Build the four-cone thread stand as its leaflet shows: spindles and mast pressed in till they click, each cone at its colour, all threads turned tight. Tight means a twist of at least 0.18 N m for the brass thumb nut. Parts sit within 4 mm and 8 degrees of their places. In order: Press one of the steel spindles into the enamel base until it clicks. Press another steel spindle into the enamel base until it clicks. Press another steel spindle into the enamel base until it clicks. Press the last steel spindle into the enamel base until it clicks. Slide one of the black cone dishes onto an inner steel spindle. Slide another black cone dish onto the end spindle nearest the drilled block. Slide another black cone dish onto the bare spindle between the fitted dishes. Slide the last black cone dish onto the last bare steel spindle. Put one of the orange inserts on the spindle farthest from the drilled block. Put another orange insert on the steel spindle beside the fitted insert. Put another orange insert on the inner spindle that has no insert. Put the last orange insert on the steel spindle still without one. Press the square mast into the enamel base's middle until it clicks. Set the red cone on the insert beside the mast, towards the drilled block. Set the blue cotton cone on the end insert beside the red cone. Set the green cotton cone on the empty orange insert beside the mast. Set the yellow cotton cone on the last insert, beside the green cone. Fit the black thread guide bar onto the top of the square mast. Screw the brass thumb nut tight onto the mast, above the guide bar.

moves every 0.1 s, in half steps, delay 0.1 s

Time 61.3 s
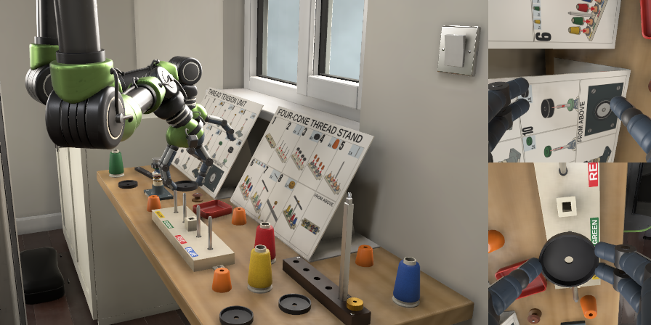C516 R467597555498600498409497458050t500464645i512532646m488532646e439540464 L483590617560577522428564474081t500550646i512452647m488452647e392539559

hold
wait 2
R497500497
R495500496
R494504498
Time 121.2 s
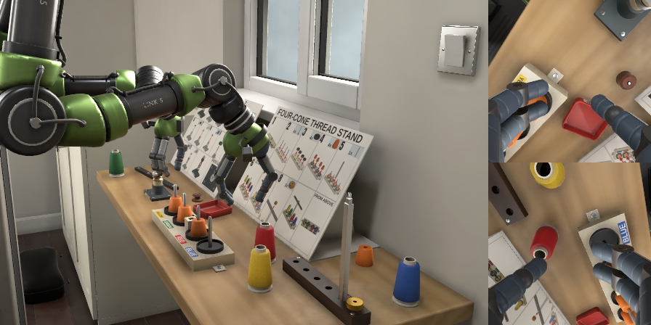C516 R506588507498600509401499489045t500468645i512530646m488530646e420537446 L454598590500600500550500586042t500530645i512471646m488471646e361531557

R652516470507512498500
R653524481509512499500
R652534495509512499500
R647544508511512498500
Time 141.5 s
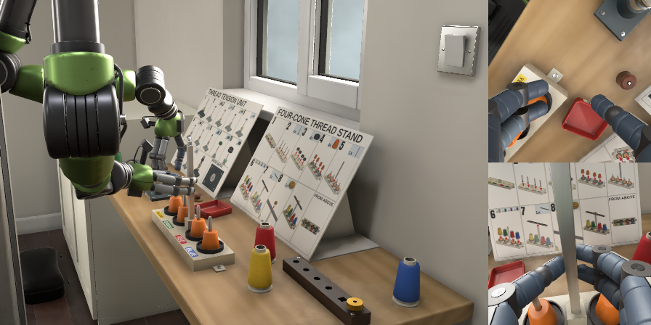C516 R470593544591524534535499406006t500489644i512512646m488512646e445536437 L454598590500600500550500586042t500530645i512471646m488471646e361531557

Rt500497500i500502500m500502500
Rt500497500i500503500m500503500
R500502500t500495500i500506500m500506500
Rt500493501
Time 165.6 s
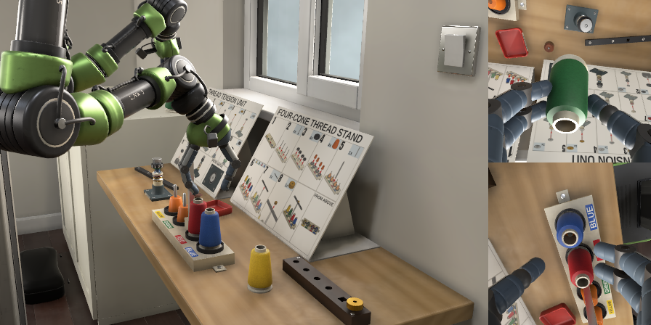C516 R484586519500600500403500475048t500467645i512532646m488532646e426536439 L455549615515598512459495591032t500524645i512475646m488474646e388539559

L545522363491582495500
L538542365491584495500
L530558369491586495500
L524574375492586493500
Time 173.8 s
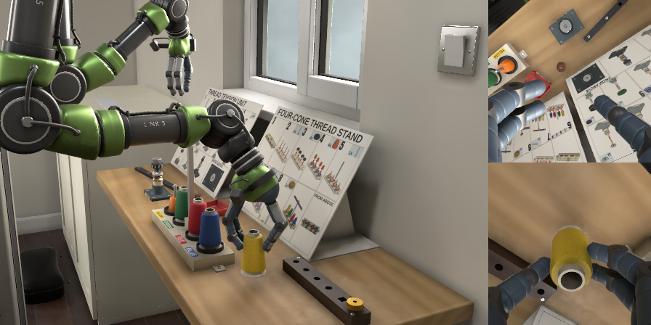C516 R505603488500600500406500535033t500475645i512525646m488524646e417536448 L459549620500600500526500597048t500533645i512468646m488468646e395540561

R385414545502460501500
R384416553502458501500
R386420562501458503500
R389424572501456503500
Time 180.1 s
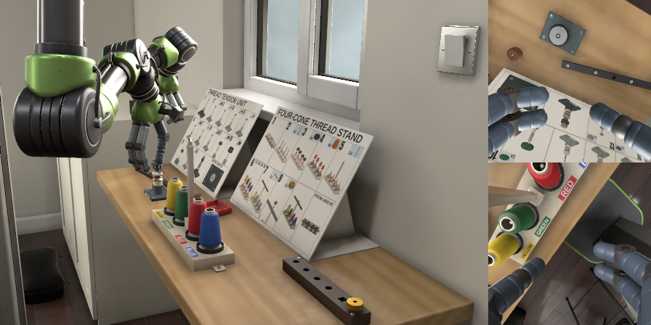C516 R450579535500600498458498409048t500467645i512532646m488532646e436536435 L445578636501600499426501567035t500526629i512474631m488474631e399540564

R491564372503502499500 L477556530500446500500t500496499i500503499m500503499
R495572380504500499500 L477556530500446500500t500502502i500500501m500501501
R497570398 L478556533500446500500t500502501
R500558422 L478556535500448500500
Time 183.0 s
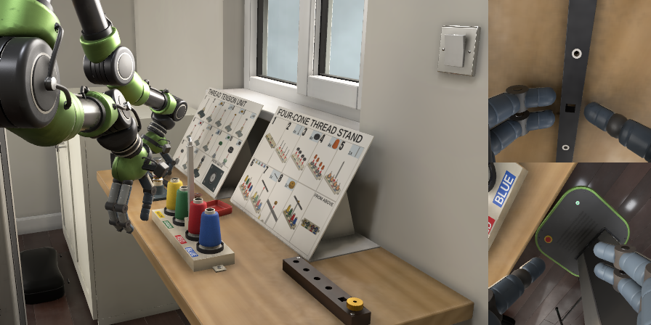C516 R448599501500600500458500409048t500467645i512532646m488532646e434519402 L431628661501600502420502440023t500521629i512480631m488481631e415532600

Li500505500m500505500
Lt500496501i500505500m500505500
Lt500499500i500502499m500502499
Lt500494497i500504497m500504497
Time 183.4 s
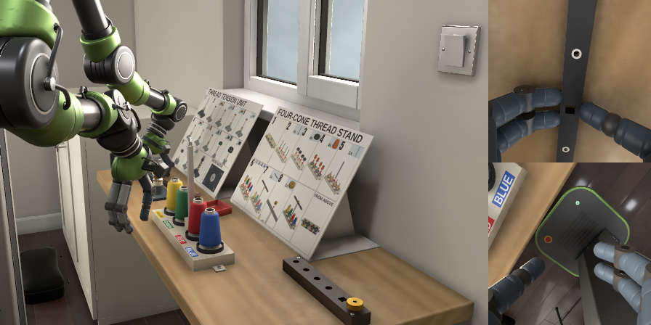C516 R448599501500600500458500409048t500467645i512532646m488532646e434519402 L431628661501600502420502440015t500517629i512485632m488485631e415532601

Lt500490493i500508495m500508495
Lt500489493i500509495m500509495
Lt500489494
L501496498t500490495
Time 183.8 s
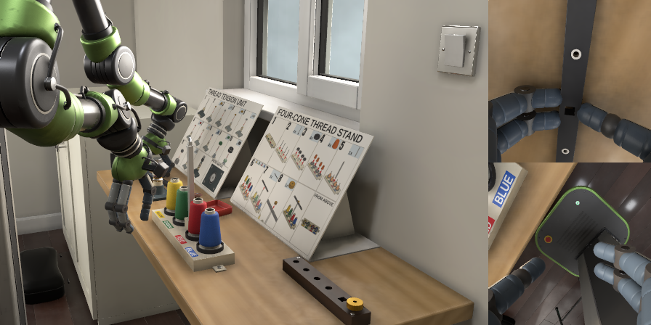C516 R448599501500600500458500409048t500467645i512532646m488532646e434519402 L431628661501600502420502440012t500515627i512486630m488486630e415532601

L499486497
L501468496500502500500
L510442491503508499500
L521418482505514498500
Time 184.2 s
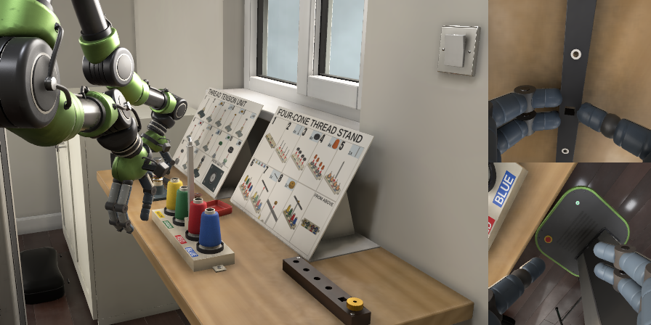C516 R448599501500600500458500409048t500467645i512532646m488532646e434519402 L431625661501600502419502441012t500515627i512486630m488486630e414533599

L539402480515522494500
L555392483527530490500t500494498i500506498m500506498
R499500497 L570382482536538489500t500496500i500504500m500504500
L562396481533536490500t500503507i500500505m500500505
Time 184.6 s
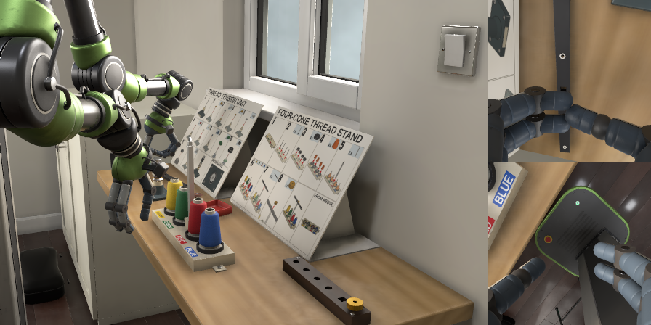C516 R448599501500600500458500409048t500467645i512532646m488532646e434519402 L439608659506599512412511454000t500505623i512494626m488494626e411537587

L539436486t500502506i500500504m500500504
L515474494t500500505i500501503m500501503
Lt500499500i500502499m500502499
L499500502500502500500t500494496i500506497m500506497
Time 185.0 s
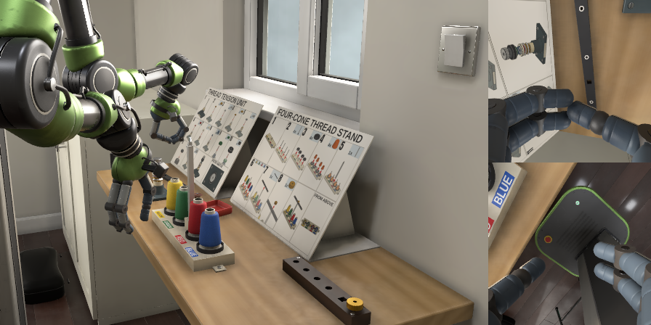C516 R448599501500600500458500409048t500467645i512532646m488532646e434519402 L446597657512597523407519468000t500506629i512495631m488495631e408539578

Lt500489492i500509494m500509494
Lt500490493
Lt500495497i500505498m500505498
L496508507497496501500t500500499i500501499m500501499
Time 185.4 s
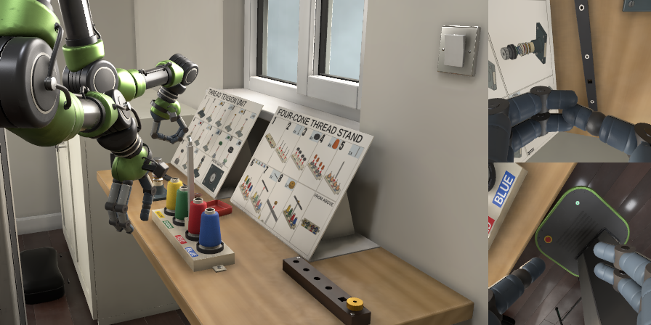C516 R448599501500600500458500409048t500467645i512532646m488532646e434519402 L446597657512597522407519468000t500503627i512498629m488498629e408539578

L492520516493492502500t500511501i500490501m500490501
L487532525488486504500t500515502i500481502m500481502
L484540528484484505500t500518502i500483501m500483501
L478550528481480506500t500514502i500486501m500486501
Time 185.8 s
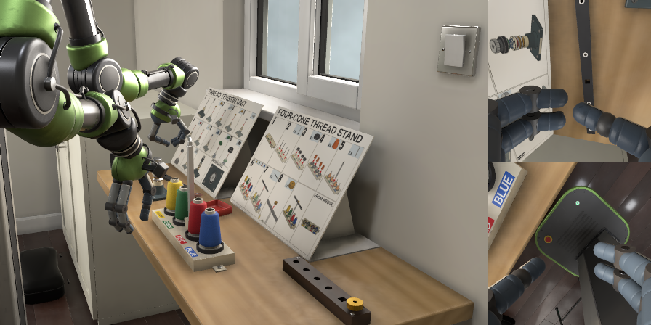C516 R448599501500600500458500409048t500467645i512532646m488532646e434519402 L445601660509598518409515462011t500514628i512486630m488486630e410538582

L472558526478478507500t500508501i500493500
L470558519479478505500
L476552513484482505500
L485544506488486504500
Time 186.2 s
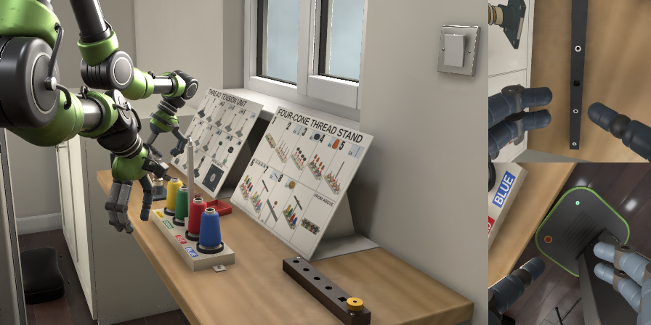C516 R448599501500600500458500409048t500467645i512532646m488532646e434519402 L440611664504600506414506449031t500525630i512476631m488476631e415534594

L493540502493490502500
L496528499496494501500
hold
hold
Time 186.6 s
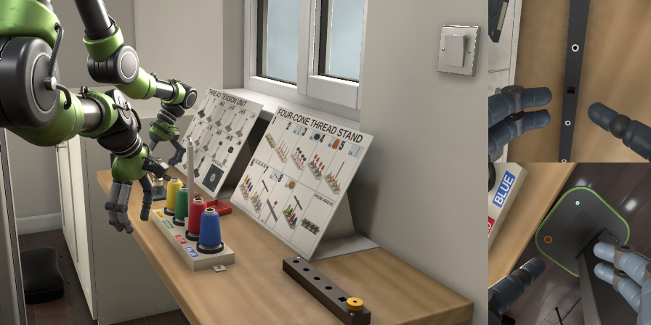C516 R448599501500600500458500409048t500467645i512532646m488532646e434519402 L439618665502600501417502444032t500525630i512476631m488476631e417531601

hold
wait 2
L498516499
L498534499
L498544499
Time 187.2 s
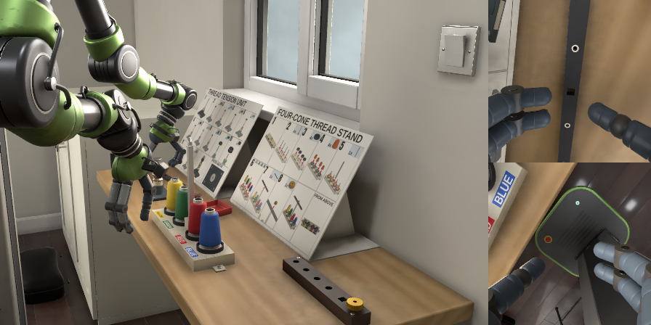C516 R448599501500600500458500409048t500467645i512532646m488532646e434519402 L439620665502600501417502444032t500525630i512476631m488476631e418531601

L499542497t500496500i500504500m500504500
L499532497t500495500i500505500m500505500
L499522497t500495500i500505500m500505500
L498512499500500500500t500495500i500505500m500505500
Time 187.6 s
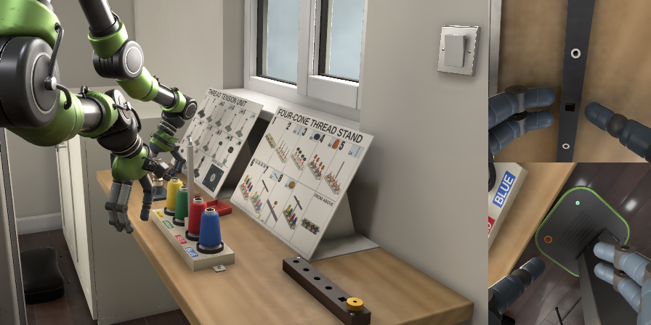C516 R448599501500600500458500409048t500467645i512532646m488532646e434519402 L439627664502600501417502444025t500521630i512480630m488479631e419529606

Lt500495500i500505500m500505500
Lt500495500i500505500m500505500
Lt500496501i500505500m500505500
Lt500499499i500501499m500501499
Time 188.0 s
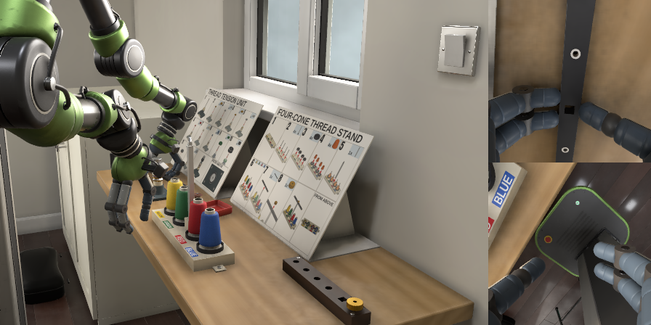C516 R448599501500600500458500409048t500467645i512532646m488532646e434519402 L439628664502600501417502444015t500516629i512485631m488484631e420528607

Lt500494496i500504497m500504497
Lt500490493i500508495m500508495
Lt500489494i500509496
Lm500508496
L499496497
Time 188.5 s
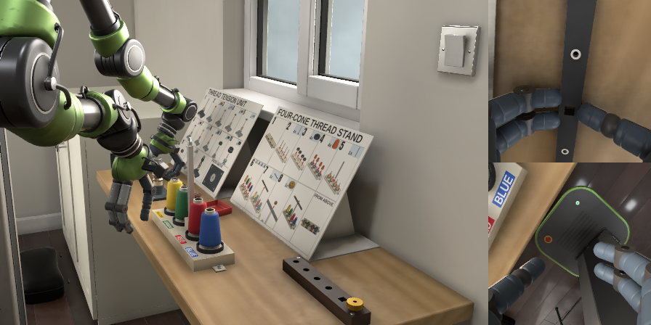C516 R448599501500600500458500409048t500467645i512532646m488532646e434519402 L439628665502600501417502444013t500515627i512485630m488485630e420528607

L499484497
L501468498501504498500
L508440501502516494500
L516412501501530490500
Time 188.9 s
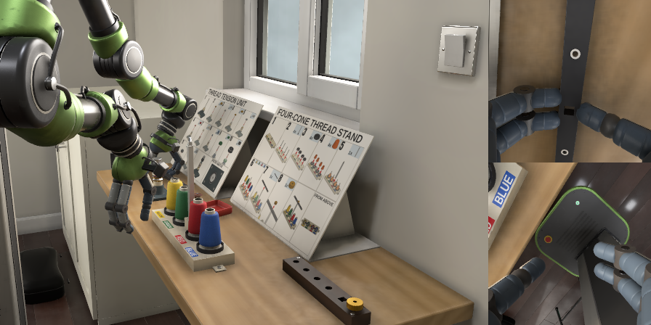C516 R448599501500600500458500409048t500467645i512532646m488532646e434519402 L439626664502600501417502444012t500515627i512485630m488485630e419529605

L528384497503546486500
L540368488505556485500
L552360478508566482500
L560362468510574482500
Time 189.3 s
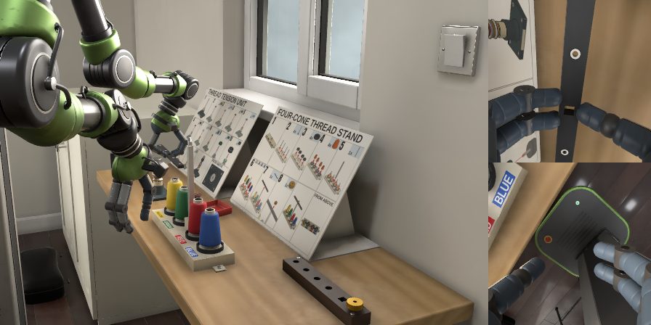C516 R448599501500600500458500409048t500467645i512532646m488532646e434519402 L444608664510599502406510466012t500515627i512485630m488485630e415534594

L562370449512580483500
L561378432511582487500
L556390411508584490500
L553402396507584492500
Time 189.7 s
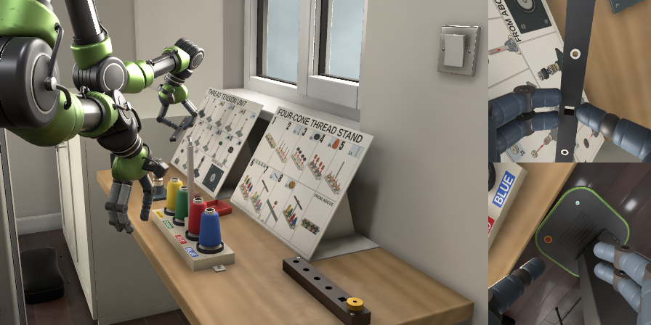C516 R448599501500600500458500409048t500467645i512532646m488532646e434519402 L455584656521598501403520514012t500515627i512485630m488485630e412538583

L546416380504584495500
L541426370503584499500
L535438362500582500500t500491496i500509495
L532448359499582502500
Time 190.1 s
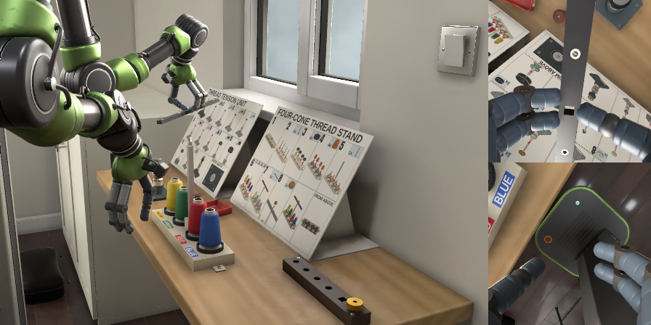C516 R448599501500600500458500409048t500467645i512532646m488532646e434519402 L464568636522597493423522560012t500515627i512485630m488485630e407540572

L527458355499582502500
L524466352499582504500
L521472348501584504500
L519476346501586503500
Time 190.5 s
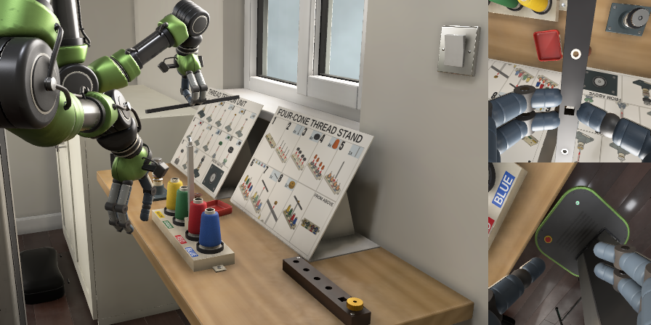C516 R448599501500600500458500409048t500467645i512532646m488532646e434519402 L469560610514598485462520590012t500515628i512485630m488485630e400540565

L517482345504588501500
L516488345504590501500
L511494345504592501500
L509500346506594500500
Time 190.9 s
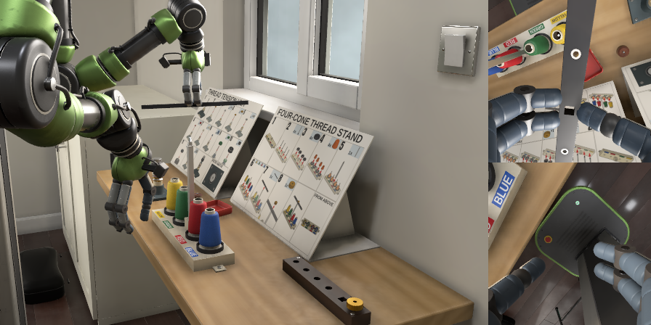C516 R448599501500600500458500409048t500467645i512532646m488532646e434519402 L471556582503599483513516598012t500515628i512485630m488485630e393540564

L505506351507594498500
L500512360510594495500
L496520382511590493500
L493530409511580493500
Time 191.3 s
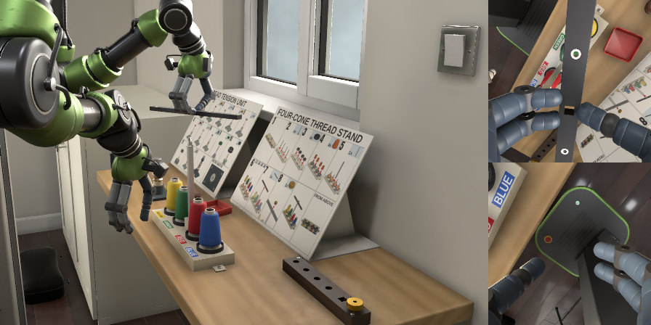C516 R448599501500600500458500409048t500467645i512532646m488532646e434519402 L472557556495599491565510576012t500515628i512485630m488485630e390539568

L494538443506558494500
L497540472502534494500
L499530491
hold
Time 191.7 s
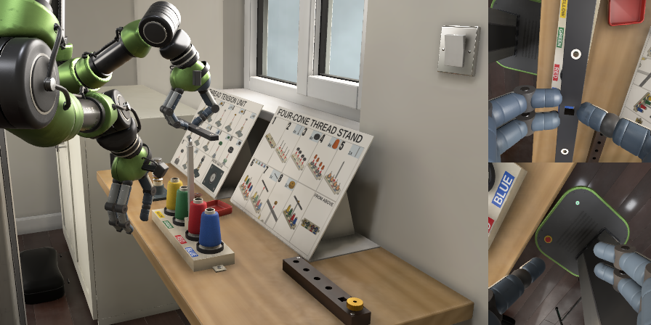C516 R448599500500600500458500409048t500467645i512532646m488532646e434519402 L471563544496600499589504546012t500515628i512485630m488485630e386539572

L500504500500502500500
hold
L498500499500500500500
hold
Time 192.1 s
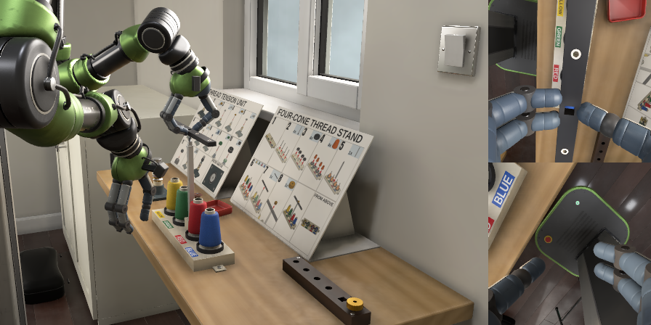C516 R448599501500600500458500409048t500467645i512532646m488532646e434519402 L471565544497600499590504543012t500515628i512485630m488485630e385539573

L499500502
L499502504
L499504504500498500500
L499508502
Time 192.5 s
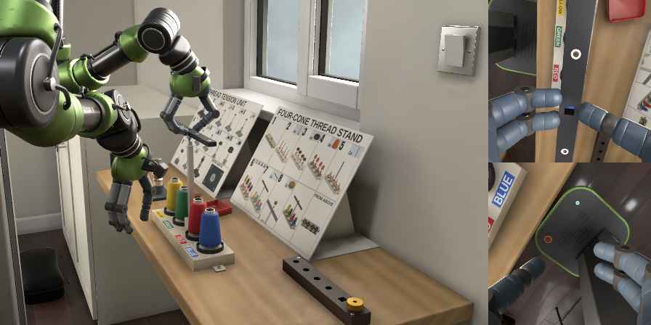C516 R448599501500600500458500409048t500467645i512532646m488532646e434519402 L471565544497600498590504544012t500515628i512485630m488485630e385539573

L500510500
L498512499
L497512501
L497512501
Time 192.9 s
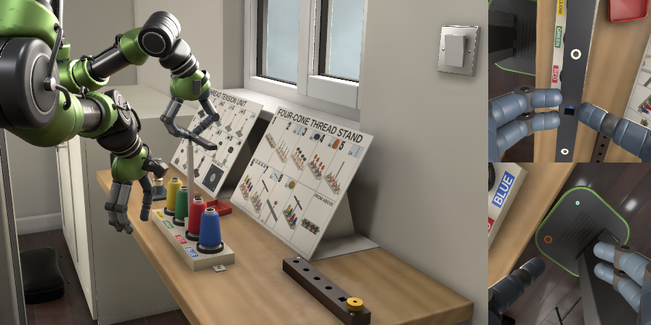C516 R448599501500600500458500409048t500467645i512532646m488532646e434519402 L471567544496600498590504544012t500515628i512485630m488485630e385538573

L499510502
L500510500
L500512500
L500512500
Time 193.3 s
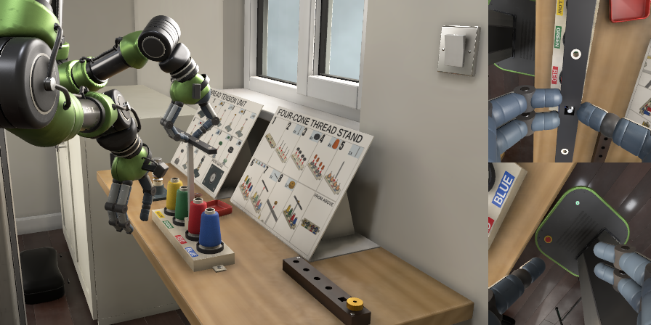C516 R448599501500600500458500409048t500467645i512532646m488532646e434519402 L471569544497600498589504544012t500515628i512485630m488485630e384538573

L500512500
L497510501
L497506501
hold
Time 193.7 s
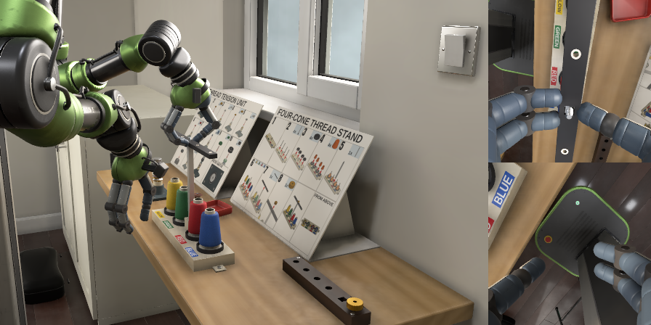C516 R448599501500600500458500409048t500467645i512532646m488532646e434519402 L472571544497600498590504544012t500515628i512485630m488485630e383538574

hold
Rt500497501i500503501m500503501
Rt500487503i500513503m500513503
Rt500477504i500523503m500522503
Rt500465500i500534500m500534500
Ri500530497m500530497
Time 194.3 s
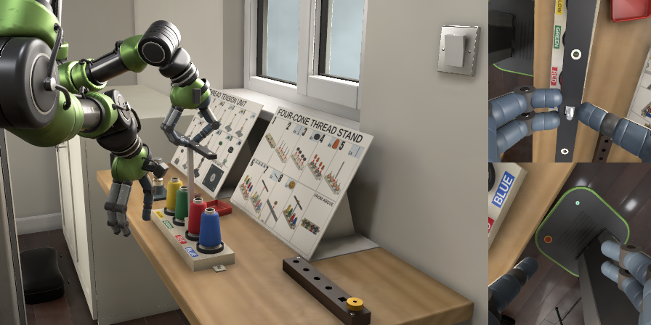C516 R448599500500600500458500409072t500455648i512544649m488544649e434519402 L472571544497600498590504544012t500515628i512485630m488485630e383538574

Rt500481497m500520497
Rt500492498
hold
hold
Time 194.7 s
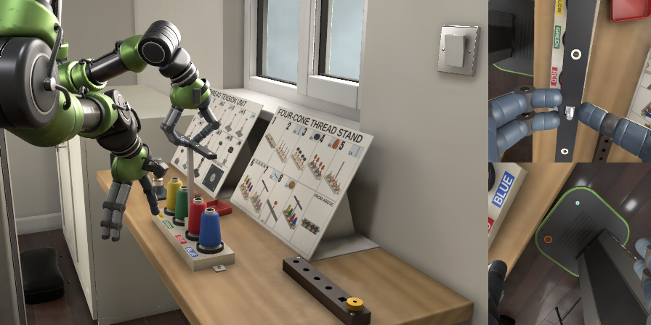C516 R448599501500600500458500409126t500425646i512573646m488574647e434519402 L472571544497600498590504544012t500515628i512485630m488485630e383538574

R510496497500510500500t500508499i500491500m500492500 Lt500495498i500505498m500504499
R520492492500522500500t500512500i500487500m500488500 L499500502500498500500t500499500i500501500m500501500
R534488486498532499500i500488500m500489499 Lt500502500i500499500m500499500
R544484481497538501500t500511499i500489499m500490499 Lt500503500i500497500m500497500
R561482477497546501500t500510500i500488500m500489500 L498502499t500504500i500496500m500496500
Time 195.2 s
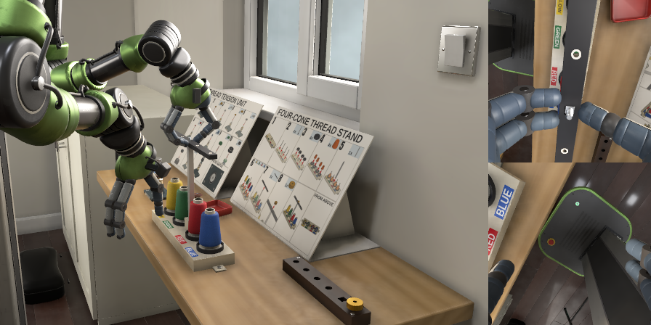C516 R451598499500600500448500415109t500436646i512561647m488563647e430519402 L472571544497600498589504545015t500516629i512484630m488484630e383538574

R576480471496550501500t500511500i500488500m500488500 L498498499t500505500i500495500m500495500
R585482468496552499500t500512500i500487497m500488500 L497480501i500496500
R588482467496552499500t500511498i500488493m500488496 L492462504500498500500t500503501
R590486466496552499500t500511493i500487487m500488491 L470450513500490500500
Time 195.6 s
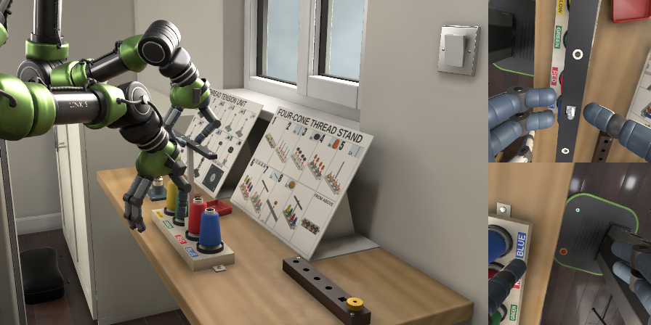C516 R463594494498600498425498434082t500449646i512547646m488549647e409520411 L471570544496600498589504545025t500521628i512480630m488479630e384538574

R590488466496552499500t500512487i500488487m500487485 L443452525500484500500
R591492464494552498500t500512486i500489491m500488488 L408466540500476500500
R590494466494552498500t500511490i500497496m500491493 L384484553503472499500
R590498466494550498500t500504495i500497499m500497498 L375508567503470499500
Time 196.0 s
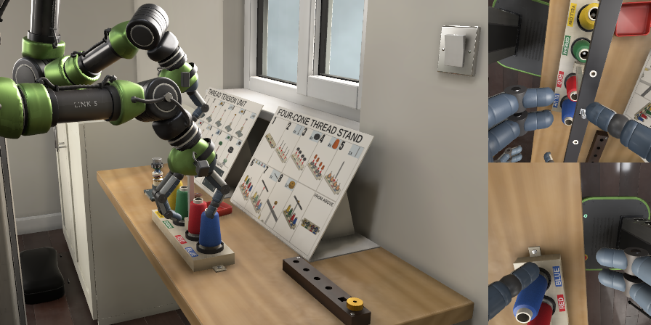C516 R479592488497600497408496461049t500465634i512530632m488532633e398525429 L463562548497600498585503553027t500523629i512479630m488479630e378537577

R590500466497550497500t500503499m500497500 L382528578502472501500
R592502466497550497500t500502499m500499499 L404546589502472501500
R592504466497550497500t500505498i500497499m500497498 L429556596503474499500
R586508466497546497500t500501500i500499500m500499500 L457560595503478499500
